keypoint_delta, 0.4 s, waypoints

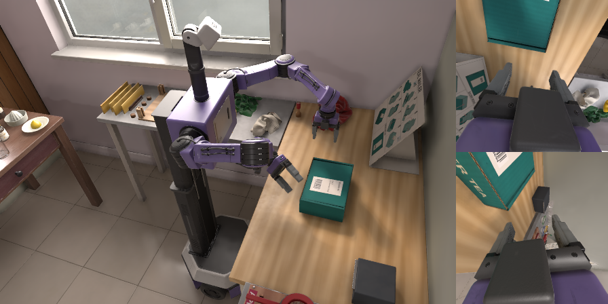R 152 1054 954, 58 43 -70, 44 -88 -18, 80. L 321 1010 1181, 0 100 0, -92 0 38, 80. Base. Camera 1219, -7 66 75, 99 11 0

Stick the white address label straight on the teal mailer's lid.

R500500498500501501500501501 L501501497499499502499500502 B500500500
